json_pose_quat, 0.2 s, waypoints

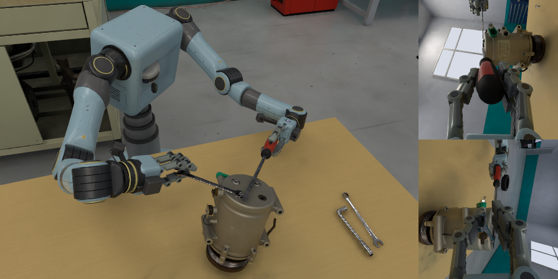R 548 -470 254, 37 83 -42, 18 38 91, 13. L 663 -197 161, -6 -98 20, -5 -20 -98, 30. Camera 851 -938 824, -35 67 -65, 88 47 1
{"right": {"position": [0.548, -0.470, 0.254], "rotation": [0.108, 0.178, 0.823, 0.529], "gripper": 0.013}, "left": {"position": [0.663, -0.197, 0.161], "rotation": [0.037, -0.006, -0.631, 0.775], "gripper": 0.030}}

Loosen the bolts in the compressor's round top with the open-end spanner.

{"right": {"position": [0.549, -0.474, 0.255], "rotation": [0.108, 0.181, 0.823, 0.528]}, "left": {"position": [0.663, -0.198, 0.161], "rotation": [0.039, -0.004, -0.634, 0.773], "gripper": 0.001}}
